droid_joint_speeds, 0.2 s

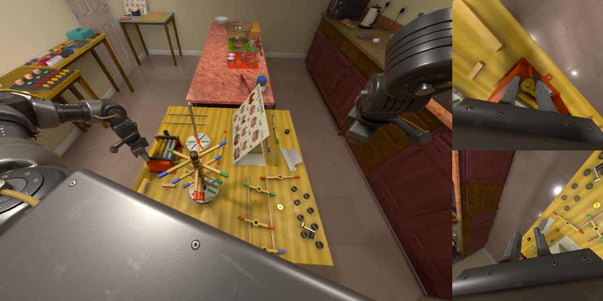R joints 129 16 -123 117 -75 0 116, 547 -222 419, 41 -29 -86, -81 32 -49, 26. L joints 75 78 -106 97 -59 -7 68, 364 572 113, 0 0 -100, 63 77 0, 33. Torso joints 933. Base. Head 22 54. Camera 118 28 759, 55 22 -81, 37 -93 0

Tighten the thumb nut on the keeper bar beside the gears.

[0.00, 0.00, 0.00, 0.00, 0.00, 0.00, 0.00, 0.77, -0.18, 0.01, 0.22, -0.02, -0.05, 0.00, 1.92, 0.70, 0.000, 0.000, 0.000, 0.00, 0.00, 0.00]
